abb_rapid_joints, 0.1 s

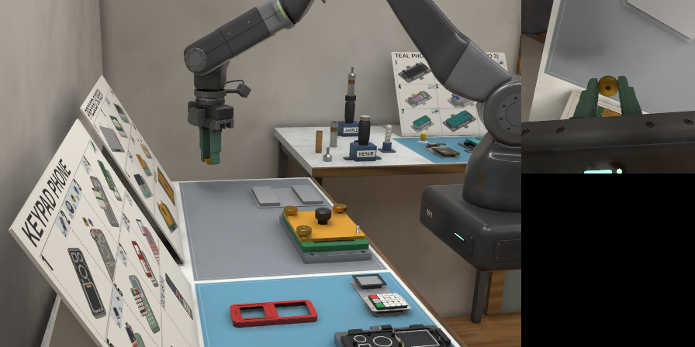R joints 22 54 66 0 60 -53, 597 -292 87, 0 0 -100, -50 87 0, 25. Torso joints 460. Base. Camera 717 1020 424, -17 -95 -27, -99 17 2
MoveAbsJ [22.5,53.9,65.9,0.1,60.0,-52.6], vmax, fine, tool0;
g_MoveTo 24.9;
Set_torso [459.9];
Set_base [0.0,0.0,0.0];

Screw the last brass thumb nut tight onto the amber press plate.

MoveAbsJ [19.5,49.2,75.8,0.2,54.9,-70.2], vmax, fine, tool0;
g_MoveTo 16.8;
